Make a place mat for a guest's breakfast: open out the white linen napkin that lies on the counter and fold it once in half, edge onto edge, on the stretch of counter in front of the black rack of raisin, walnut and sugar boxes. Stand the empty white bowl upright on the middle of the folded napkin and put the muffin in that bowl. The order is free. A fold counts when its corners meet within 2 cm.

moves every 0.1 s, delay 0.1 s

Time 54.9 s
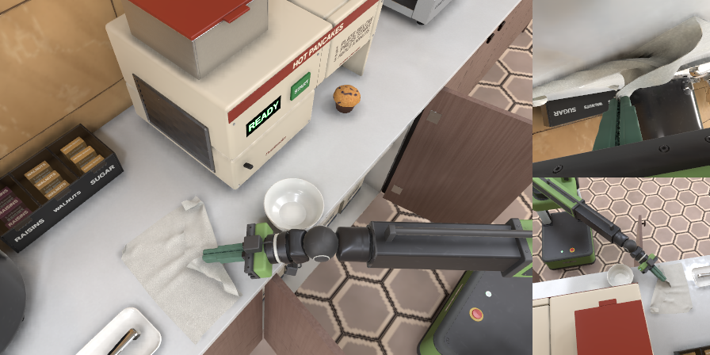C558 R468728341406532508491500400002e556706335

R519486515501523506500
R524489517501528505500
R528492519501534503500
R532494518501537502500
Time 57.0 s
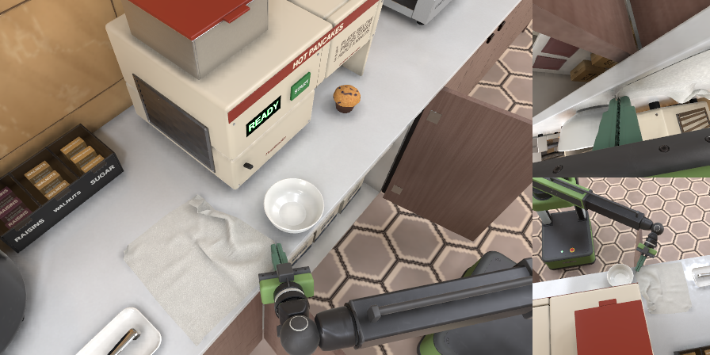C558 R507738349486548587401500485002e541706296

R501503500499499497506
R502502500
R505500501
R507500501500500500512
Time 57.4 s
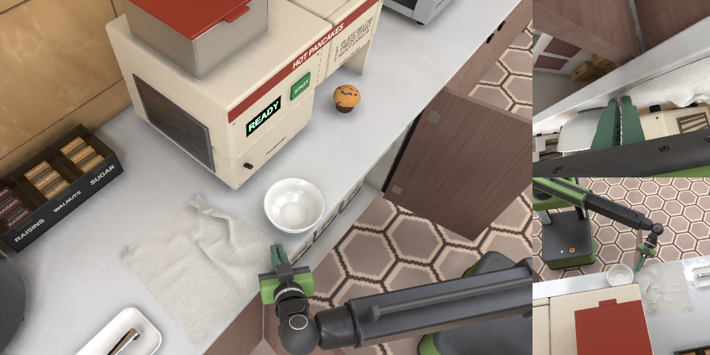C558 R508739349487549586401503484006e541706296

R508500501
R507500501500500500515
R504500501
R502499501
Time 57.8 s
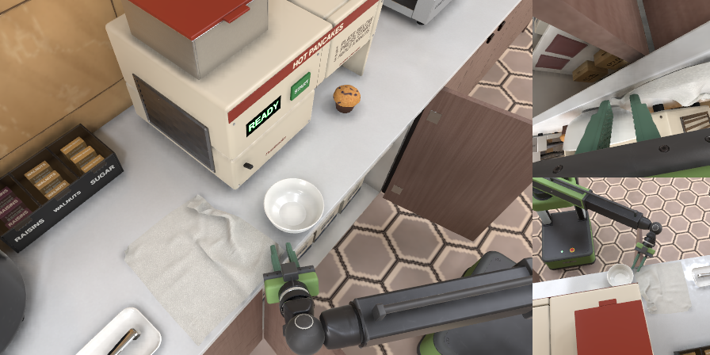C558 R510739350487549586401503484026e544706297

R500495500502500501500
R500490500504501502500
R500487499506501503500
R500486500506501503500
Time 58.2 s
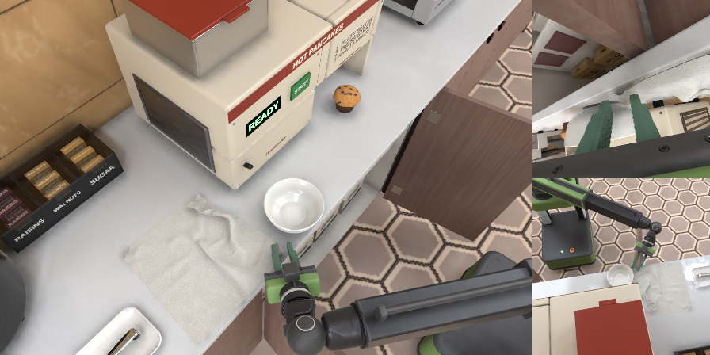C558 R511737350487545588401501484026e544706295

R497484501507501503500
R492481502509500502493
R481478501510494502500
R469478499510487502488
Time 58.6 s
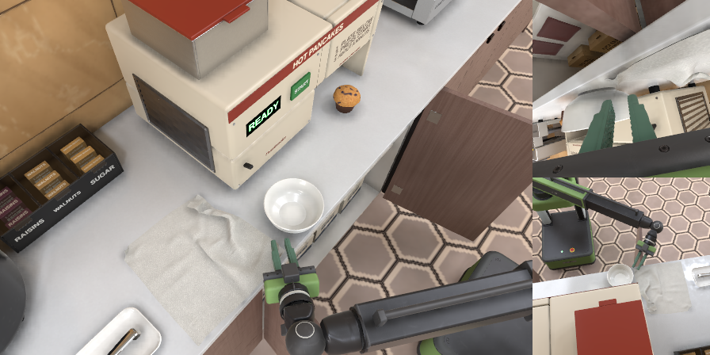C558 R508731350485536592401500483019e543706294

R459480498509478502500
R452484497507471502500
R446487501505466502500
R440491505503464502500
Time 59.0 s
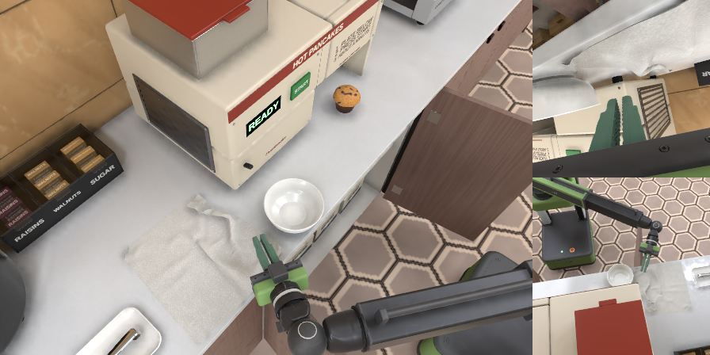C558 R492725349457528586411501455007e546706297

R435493512502463502500
R432495518501463502500
R434498529500465501500
R439502537499468500500
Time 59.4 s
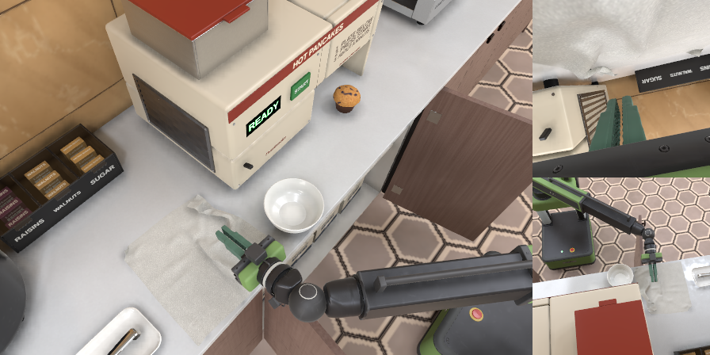C558 R472724354429526565433500426007e546706310

R448507540498475498500
R458511538497481496500
R469513528497489495500
R479513517497494495500
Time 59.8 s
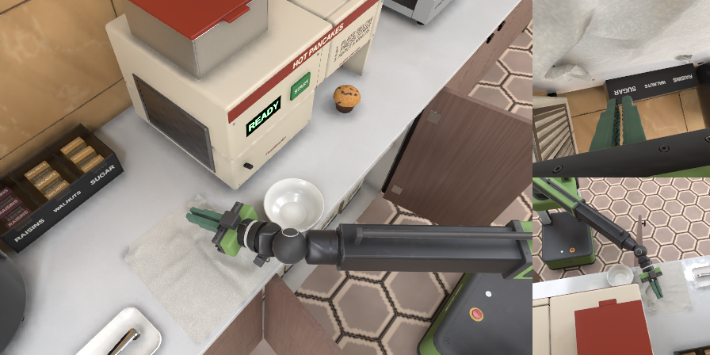C558 R454727368414531541457500410007e536706339

R488509507498498496500
R495505503
hold
hold
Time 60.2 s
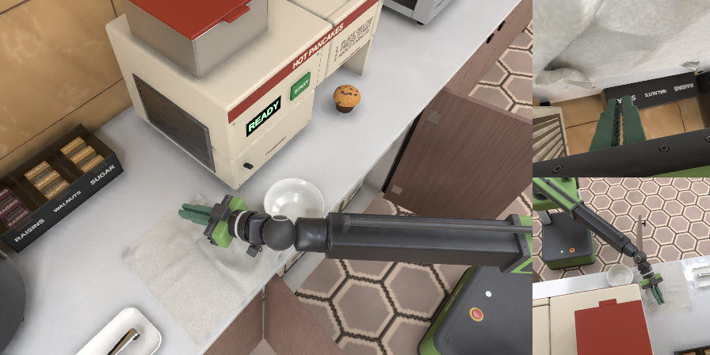C558 R451729370415534539458500409007e533706342

hold
R500506501500499497500
R500511500500499494500
R499516501499499492500
R499518500498499492500
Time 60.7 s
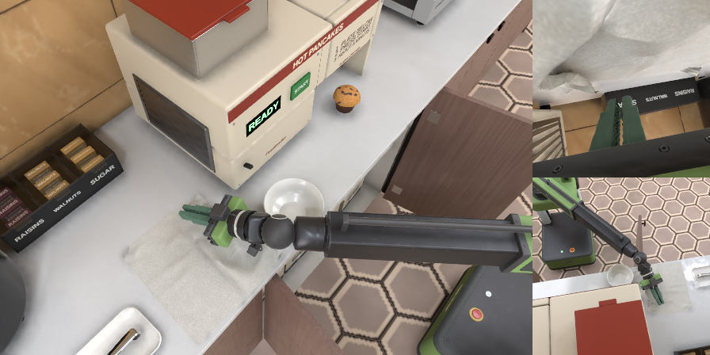C558 R451731370416538538459502409007e533706343

R499518500497499492500
R500517500497499492500
R500514500498500494500
R500511501498500495507
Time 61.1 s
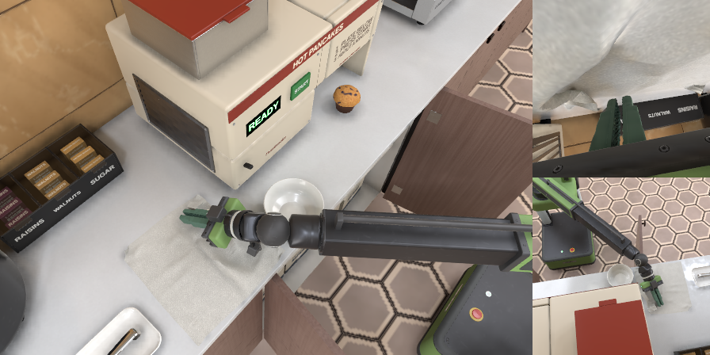C558 R451737370419546536460503408007e530706344

R501506503499501497500
R503503507499501499518
R504501509500502500500
R505501510500502500518
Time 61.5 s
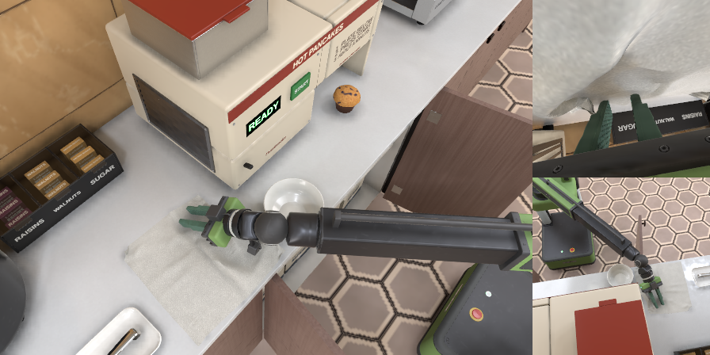C558 R451739371421549536460503409030e529706345

R505501510
R505501510500502500517
R505501511
R505501510500502500517
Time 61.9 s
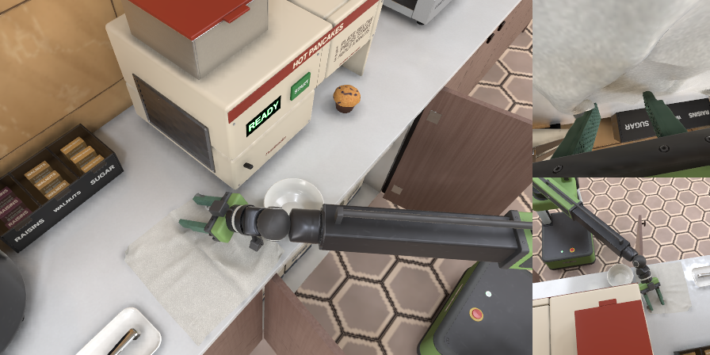C558 R453739375422549538458503409061e530706347

R505501511
R505501510501502500510
R504501508
R502500504
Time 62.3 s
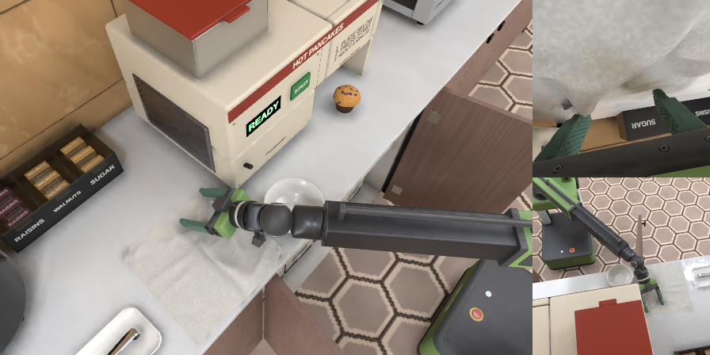C558 R455739378422549540456503410085e532706349

R501495502502501502500
R500490501503500504500
R500482500504500508500
R501476500505500510500
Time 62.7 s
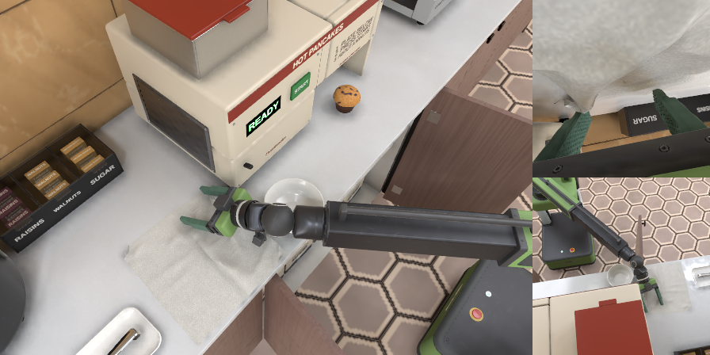C558 R455736378421545541455503411085e533706349

R501477499505500510500
R501481499504500508500
R500488500
hold
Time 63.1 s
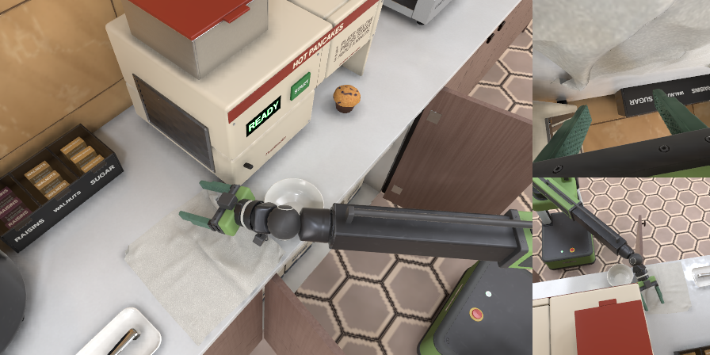C558 R455730378417535543455503411085e536706347

hold
hold
hold
R500497493500498501503
R501495484500495502509
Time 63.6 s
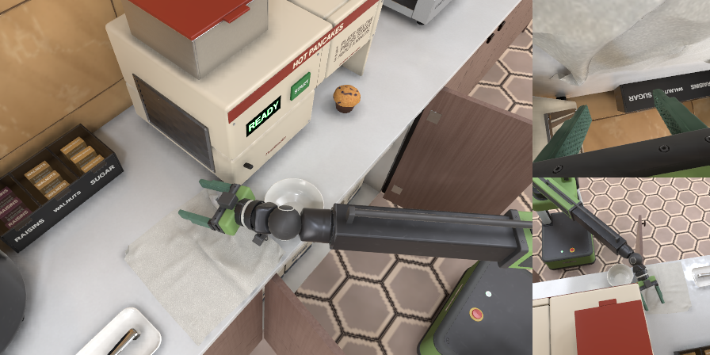C558 R455729378416534543455503411085e536706347

R501493472500491503500
R501492463500488504515
R500493453499485504500
R500494444499482503500
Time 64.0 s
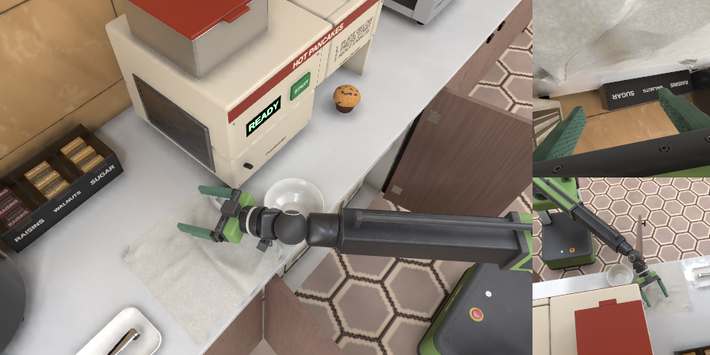C558 R456727369411531534465502406100e539706345

R500497436499478502500
R500500431499475500500
R499505433499475498500
R499509438500476496500
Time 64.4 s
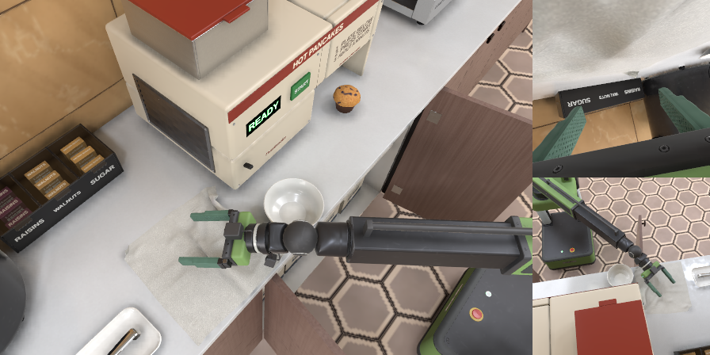C558 R456727344405530507493500400100e544706339

R499515448500481493500
R499520458500487491500
R499522473500493490500
R499521485501497490500
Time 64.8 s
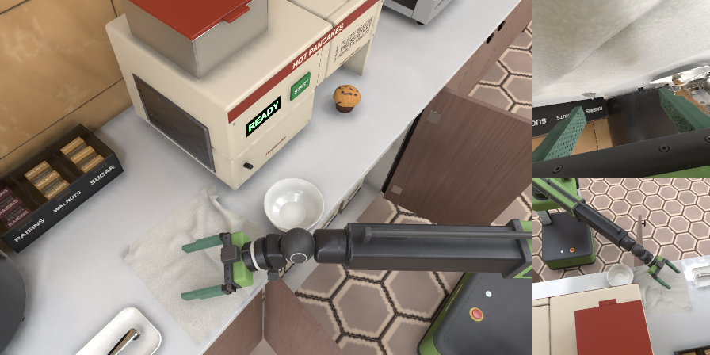C558 R455732328408539490510500401100e542706335

R499518495501499491500
R500516498501499492500
R500513500501500494500
R499510500500499495500
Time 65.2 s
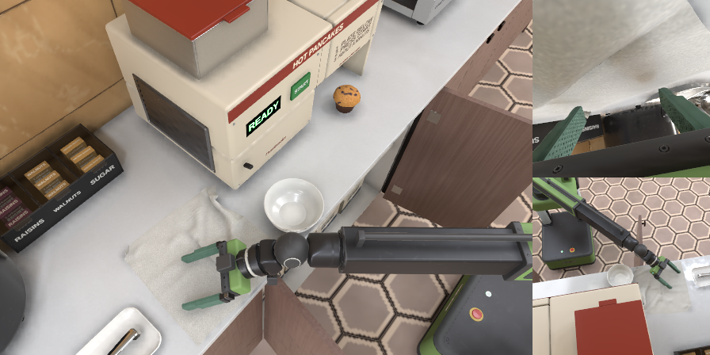C558 R455738327413547490512500401100e539706334

R496506496500497497500
R493503492500495499500
R491501489500493500500
R489501487500493500500
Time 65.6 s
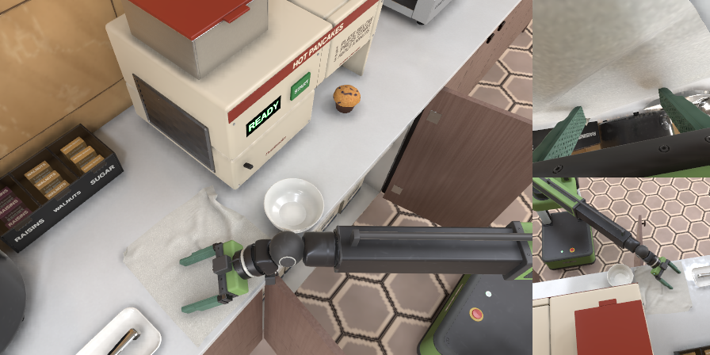C558 R454739326414549487515500401100e537706334

R489501487500493500500
R489501487500494500500
R493501489500498499500
R496501491500502500500
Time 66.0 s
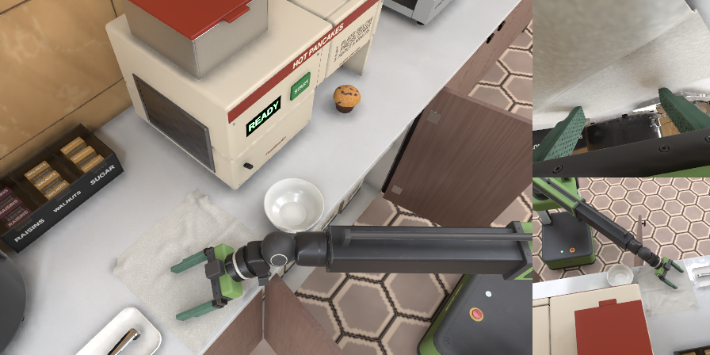C558 R450739321415549480523500403100e532706334

R499501494500504500500
hold
hold
hold
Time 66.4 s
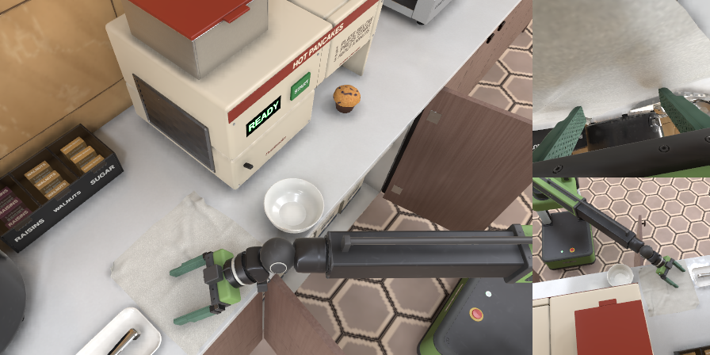C558 R450739319415549483519500402100e532706331

hold
R500493499499500503500
R501485497499501507490
R504477488499508511460
R508475479499515512460
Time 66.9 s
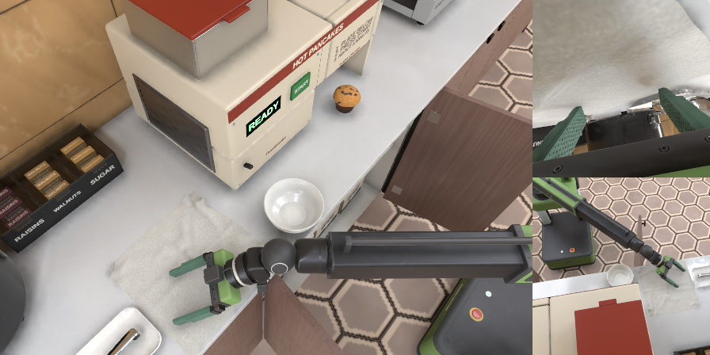C558 R450736319412545484518500402086e535706329

R510480471499520509460
R510487470499522506460
R509492471500522503472
R508499470500525500500
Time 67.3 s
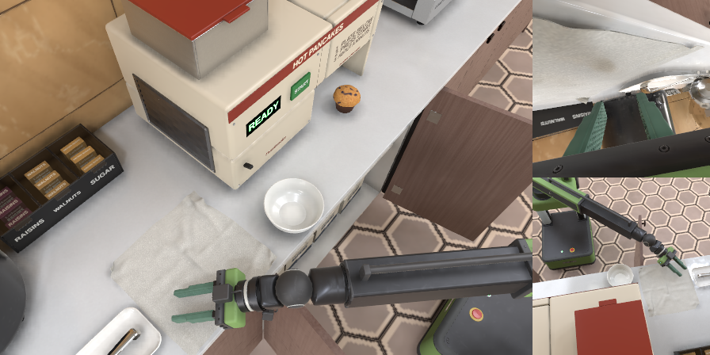C558 R453731311407537501499500400035e540706313

R509506467499528497500
R508511470499525495500
R507514479498516494500
R504513489498508494500
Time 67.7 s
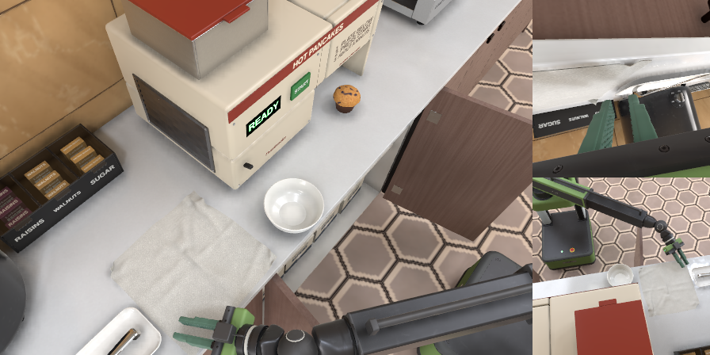C558 R456733300412539528470500405022e539706287

hold
hold
hold
hold
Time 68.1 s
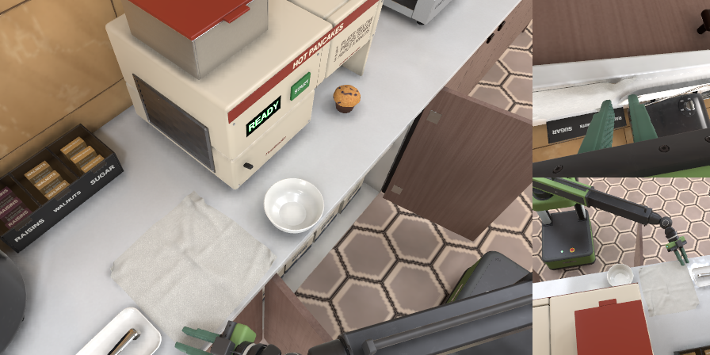C558 R457736297417544533463500407022e537706281

R500505501499500498500
R499508501498500496500
R499510501498500495500
R499509501
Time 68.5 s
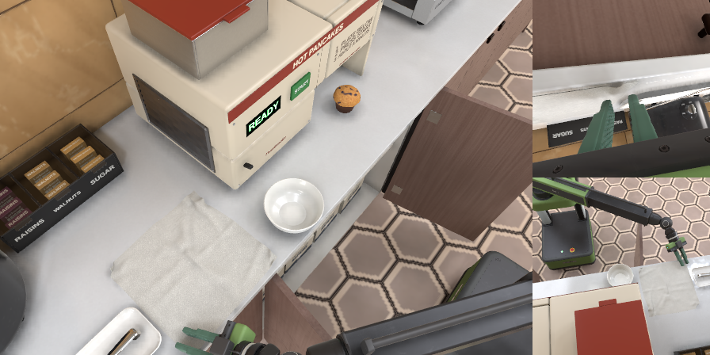C558 R457738297418547532463500407022e536706282

R500506501499500497500
R500503500499500499478
R500501500500499499500
hold
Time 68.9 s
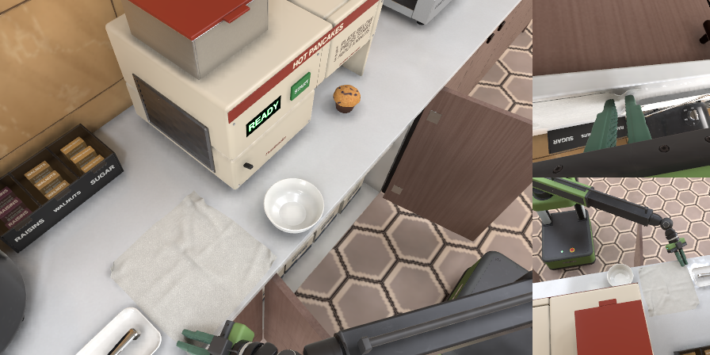C558 R457739297419549532463500407002e535706282

R500501500500500500500
hold
hold
hold
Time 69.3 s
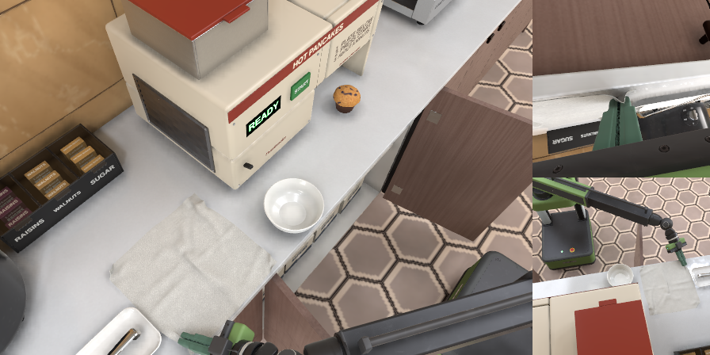C558 R457739297419549532464500407002e535706282

hold
R500500501
R502495503501500502500
R505489506502500505500
R509482509504500508500
R512477512504501510500
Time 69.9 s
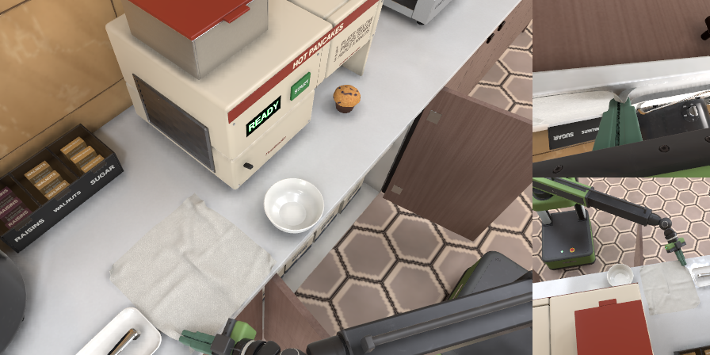C558 R458737298417546532464500407002e537706283

R514474515505501511500
R517472519505502512500
R521470524505502513500
R524468528505502513500
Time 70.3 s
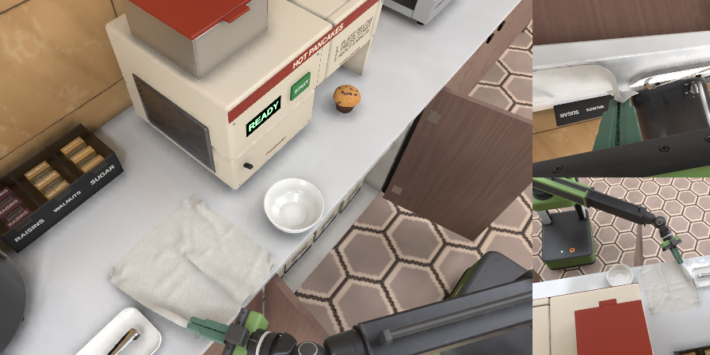C558 R464728305412532536462500408002e547706287

R528467531506502513500
R530468534506502513500
R533473538505502511500
R534482540503503507500
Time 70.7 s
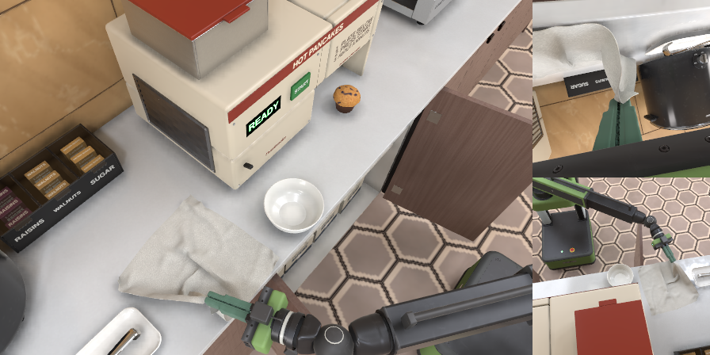C558 R473718315410518539460500408002e556706293

R534497541500503501500
R533511540498503496500
R531522539496503491500
R529528537495503489500
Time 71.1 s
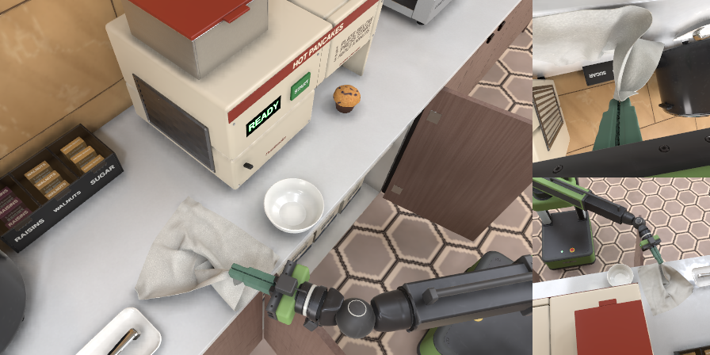C558 R486718330411518542457500410002e570706306

R526531534494502488500
R523531530494502487500
R519530525494502488500
R516528520494501489500
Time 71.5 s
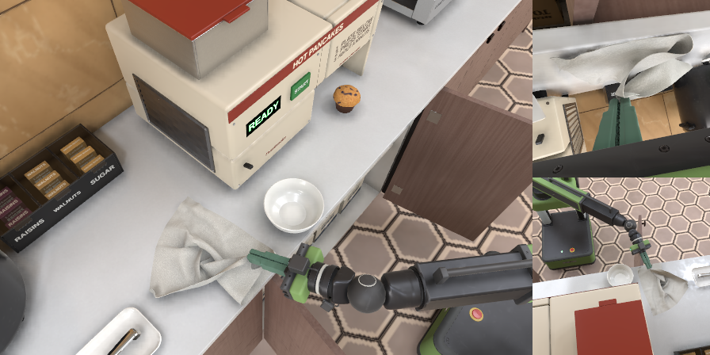C558 R493727340415531542456500410002e575706314

R513524516495501490500
R510521513496501491500
R507517510497501493500
R505513508497501494500
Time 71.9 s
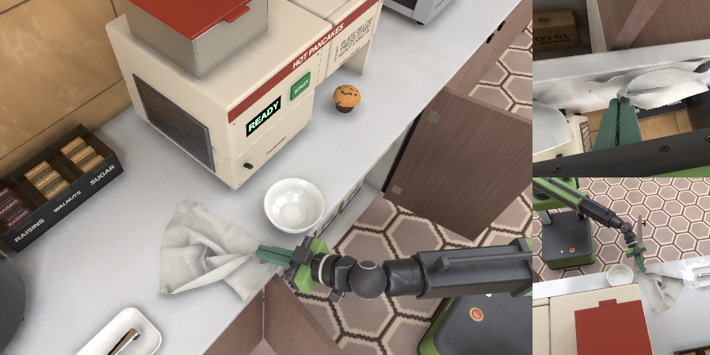C558 R498736346420544541454500411002e576706320

R503508505
R502504502
hold
hold
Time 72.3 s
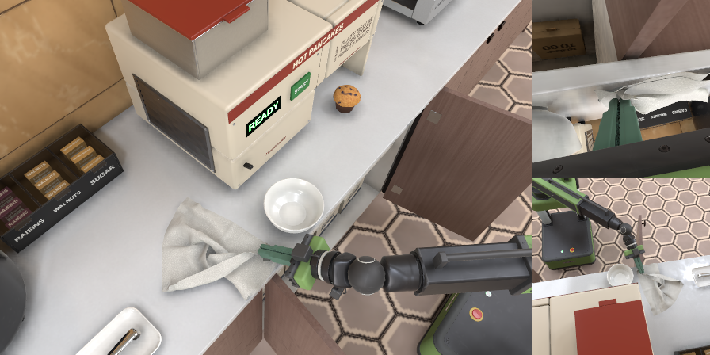C558 R499738347422547541454500411002e576706322

hold
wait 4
R502501499
R503501497500500500520
hold
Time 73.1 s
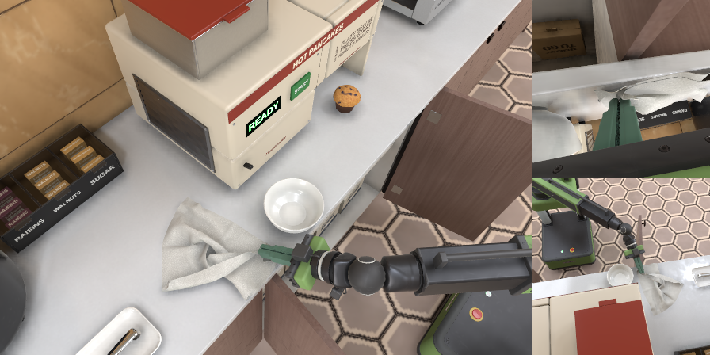C558 R499738347422547541454500411002e576706322

R502501499500500500500
hold
R500499500
R499492500502500503500
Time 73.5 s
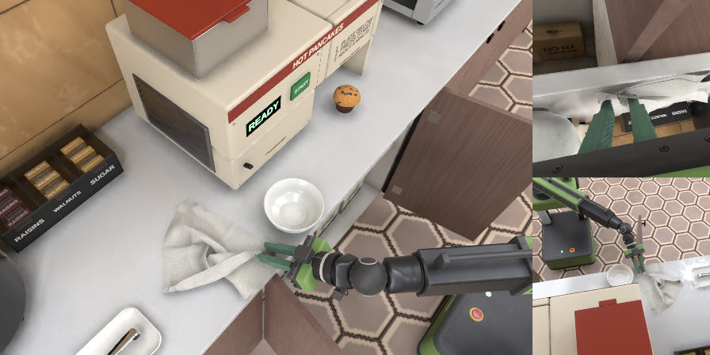C558 R500738347422548540454500411022e577706321

R498484499503500507500
R495475499505499511500
R489469498506497513491
R475470495506491512500
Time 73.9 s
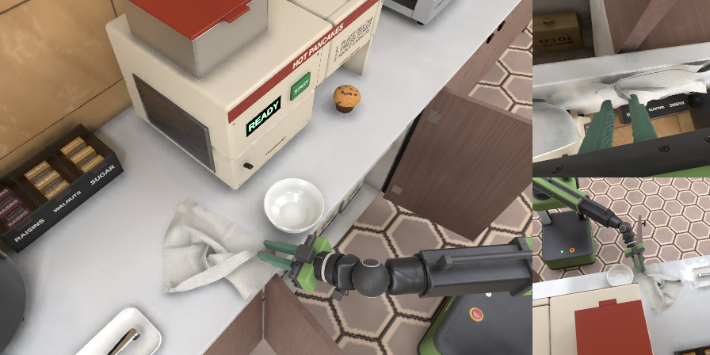C558 R499734346419541542454500411022e578706320

R462475493505484510487
R455483492503479507500
R453488492501477505500
R454491492500476504500
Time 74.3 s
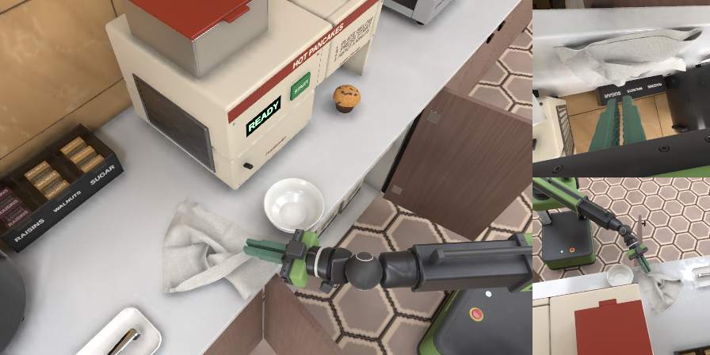C558 R488726344409529531468500405007e574706325

R458494494500478503500
R462496496500480502500
R466498495500481501500
R466500495500482500500
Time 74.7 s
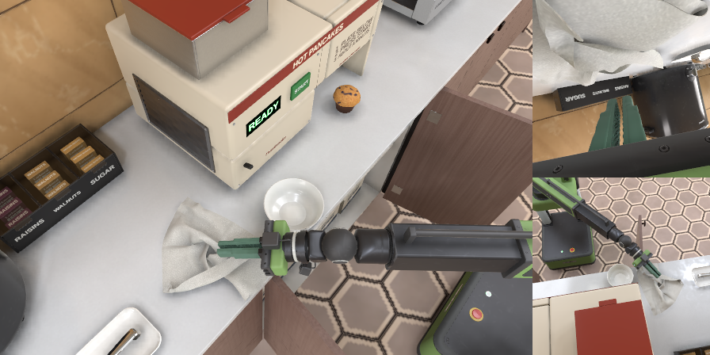C558 R473724342404526506493500400007e563706337

R462503493500481499500
R457506492501480498500
R461509493501484496500
R471511495501490495500
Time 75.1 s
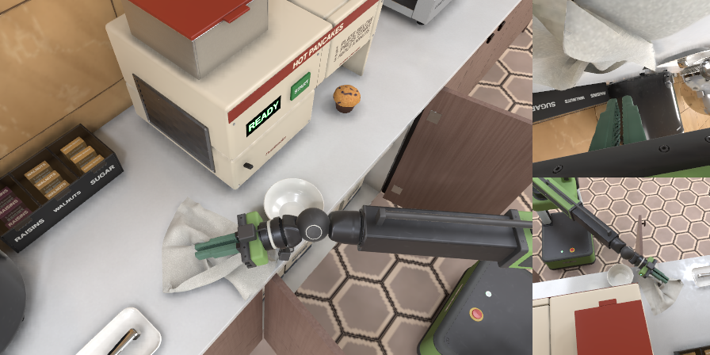C558 R460725340405528485515500401007e549706348

R485508497
hold
R499502500
hold
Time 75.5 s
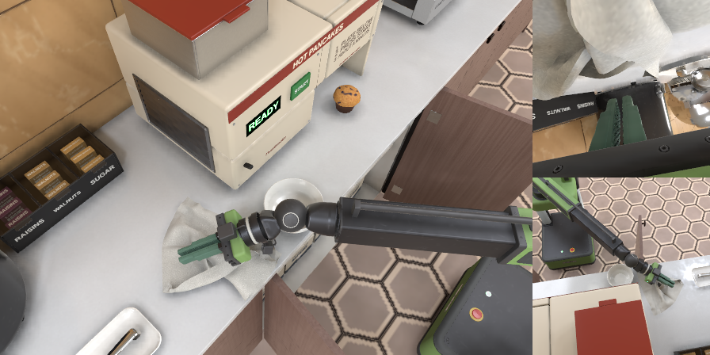C558 R453728339408532477524500403007e539706351

hold
hold
R498506498501504497500
R496512496501508495500
R495517493501510492500
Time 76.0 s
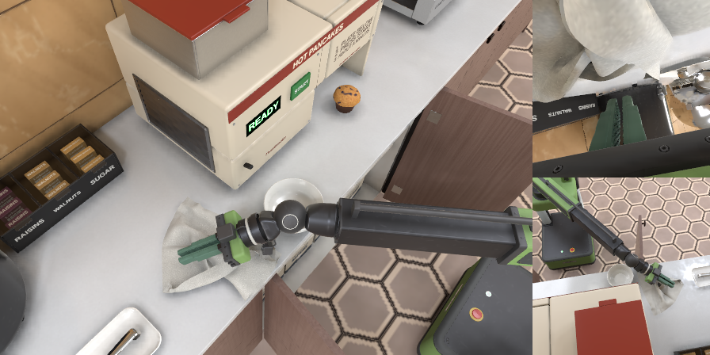C558 R453729339408534480522500402007e539706351

R495519492501511491500
R496520491501509491500
R498519488501506491500
R500514486501504493500
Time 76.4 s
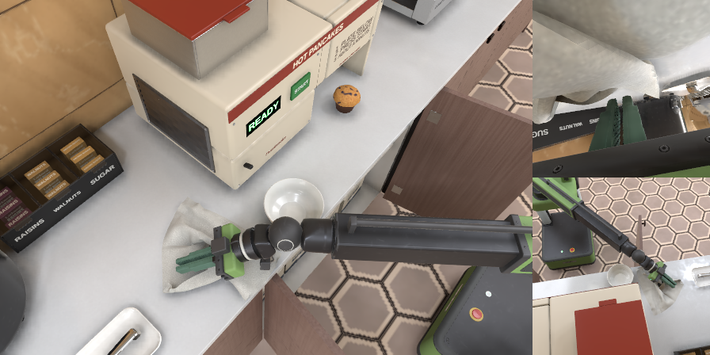C558 R451735335410543490510500401007e536706342

R502509483
R503505481
R504502482500501499500
R504501482
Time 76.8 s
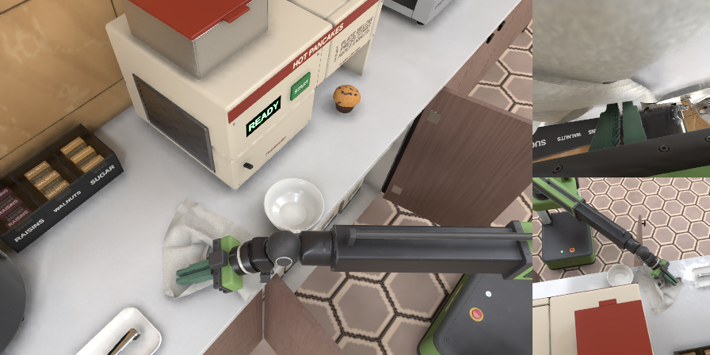C558 R452738330413548493508500400007e535706335

R504501481500501500500
R503501482
R503500484
R502500489
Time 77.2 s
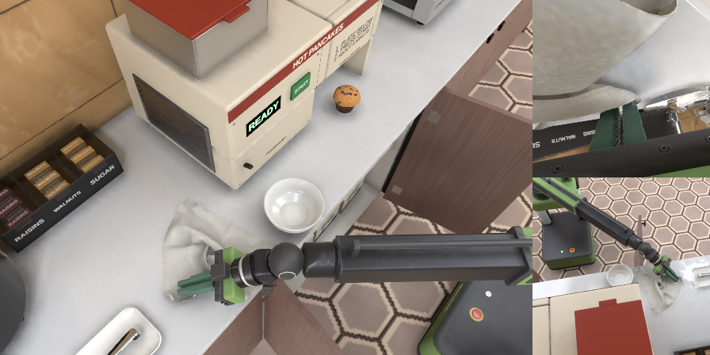C558 R453739323413548494507500400007e536706328

R501500494500500500500
hold
hold
hold
hold
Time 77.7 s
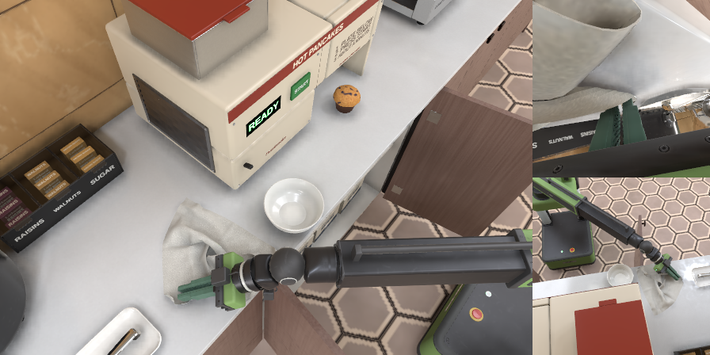C558 R453739321413548494506500400007e537706326

R495500498
R491499497
R487499495
R486499494
R486500494
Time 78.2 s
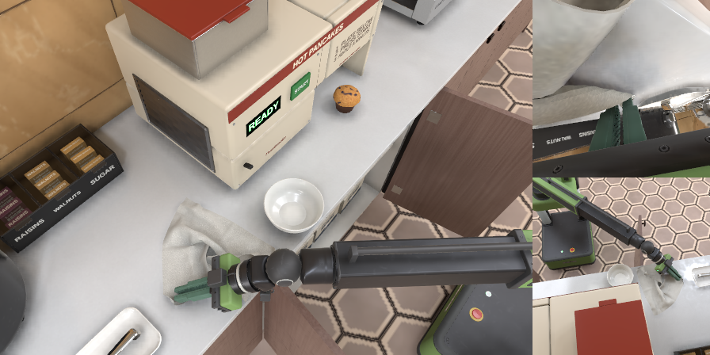C558 R450739320413548494507500400007e533706325

R487500495
R488500496
R491500496500500500497
R494502497500500499500
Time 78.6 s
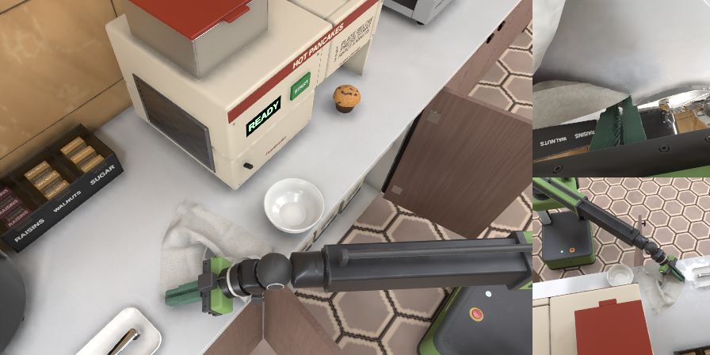C558 R446739318413548494507500400007e529706323

R497503498500500498508
R498503500
R500501500500500500509
R502497501500500502500
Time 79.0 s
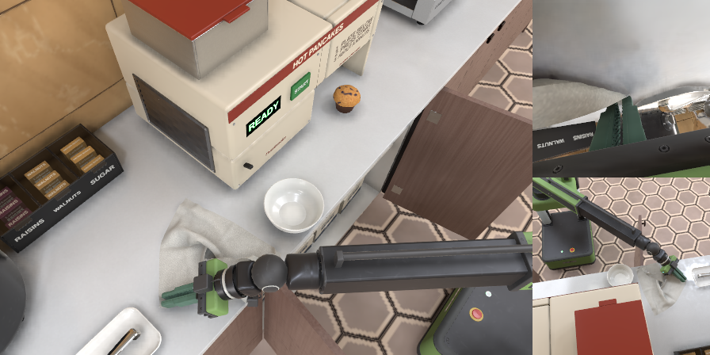C558 R445739318413549494506500400013e528706323

R505494502500500503506
R511493504500498503500
R516495506500496502500
R517498506500495501500
